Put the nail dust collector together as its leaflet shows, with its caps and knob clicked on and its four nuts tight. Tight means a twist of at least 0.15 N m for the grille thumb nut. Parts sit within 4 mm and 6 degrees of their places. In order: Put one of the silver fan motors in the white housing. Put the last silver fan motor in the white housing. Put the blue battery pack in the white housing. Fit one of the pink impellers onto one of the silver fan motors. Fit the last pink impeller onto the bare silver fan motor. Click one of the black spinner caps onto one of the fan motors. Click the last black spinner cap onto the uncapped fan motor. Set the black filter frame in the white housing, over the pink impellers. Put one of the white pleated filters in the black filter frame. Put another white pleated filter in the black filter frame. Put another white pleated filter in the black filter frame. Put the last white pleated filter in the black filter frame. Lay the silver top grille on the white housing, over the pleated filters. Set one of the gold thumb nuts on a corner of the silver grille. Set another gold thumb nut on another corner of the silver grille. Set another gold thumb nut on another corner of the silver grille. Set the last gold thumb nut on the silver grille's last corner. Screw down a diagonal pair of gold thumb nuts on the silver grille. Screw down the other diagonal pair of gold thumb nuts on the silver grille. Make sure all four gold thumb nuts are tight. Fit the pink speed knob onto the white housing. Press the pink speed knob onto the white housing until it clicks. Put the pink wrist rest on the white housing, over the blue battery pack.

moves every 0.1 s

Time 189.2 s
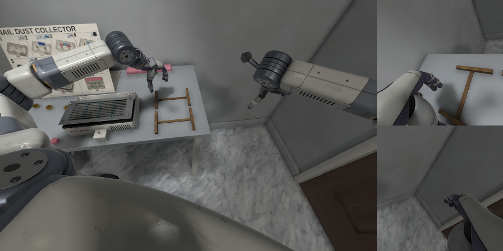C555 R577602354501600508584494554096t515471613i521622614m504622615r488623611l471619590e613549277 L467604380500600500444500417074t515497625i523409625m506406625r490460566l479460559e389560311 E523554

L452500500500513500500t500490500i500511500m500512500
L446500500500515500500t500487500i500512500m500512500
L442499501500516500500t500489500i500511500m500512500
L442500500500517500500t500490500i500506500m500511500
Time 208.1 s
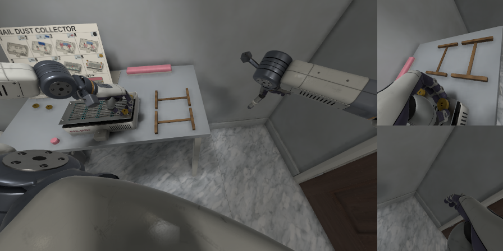C555 R577602354501600508584494554096t515471613i521622614m504622615r488623611l471619590e614548277 L441604341501600500439500421017t515469624i524437625m506437625r490458556l478458551e374521269 E523554

hold
hold
L500499500
L500496499
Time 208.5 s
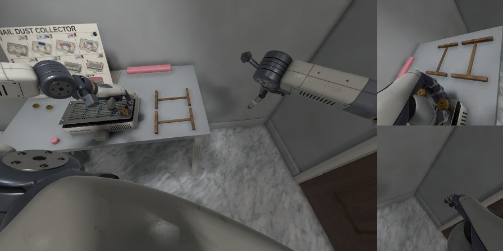C555 R577602354501600508584494554096t515471613i521622614m504622615r488623611l471619590e614549277 L441604341501600499439500421017t514469624i524437625m506437625r490458556l478458551e374521269 E523554

L500496500
hold
L500499500
hold
hold
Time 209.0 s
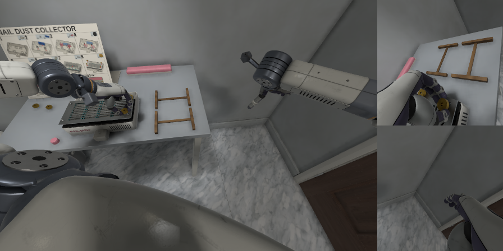C555 R577602354501600508584494554096t515471613i521622614m504622615r488623611l471619590e614548277 L441603341501600499439500421017t514469624i524437625m506437625r490458556l478458551e374520268 E523554

L502500499500500501500
L503501499501500501500
L503502499
L501503500
